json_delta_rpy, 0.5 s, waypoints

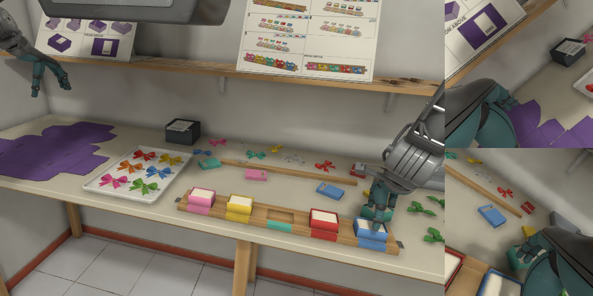R 162 -526 67, 0 -3 -100, 100 -5 0, 77, tips 15 1 124, 24 93 126, 6 93 126, -10 40 66. L 145 475 248, 1 -1 -100, -100 2 -1, 96, tips 15 12 123, 21 -106 124, 4 -106 125, -13 -107 122. Base. Camera -491 -363 476, 85 32 -41, 37 -93 5

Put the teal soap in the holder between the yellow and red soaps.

{"right": {"position": {"x": 46.0, "y": -19.6, "z": 2.9}, "rotation": {"roll": 1.0, "pitch": -0.2, "yaw": -33.6}, "grip": 0.83, "thumb": {"thumb_x": 0.1, "thumb_y": -1.5, "thumb_z": -0.1}, "index": {"index_x": -0.1, "index_y": 0.9, "index_z": -0.1}, "middle": {"middle_x": 0.0, "middle_y": 1.1, "middle_z": -0.1}, "ring": {"ring_x": 0.0, "ring_y": 0.0, "ring_z": -0.2}}, "left": {"position": {"x": 0.0, "y": 0.0, "z": 0.1}}, "base": {"forward": -0.3, "left": 0.0, "turn_left": 0.0}}
